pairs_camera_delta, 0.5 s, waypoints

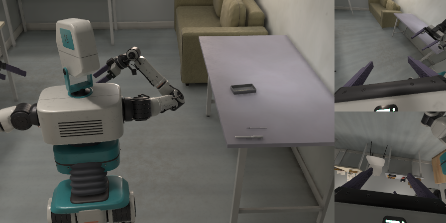R -371 -151 1966, -81 50 33, 0 55 -83, 128. L -721 -170 1815, 47 19 86, 88 -8 -47, 128. Base. Camera 1244, 0 -84 -54

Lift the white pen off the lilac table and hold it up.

R: position x=+0 y=+0 z=+1 rotation rx=-0.1 ry=+0.0 rz=+0.0 | L: position x=+0 y=+0 z=+1 | base forward=+84 left=-9 turn_left=-13.0
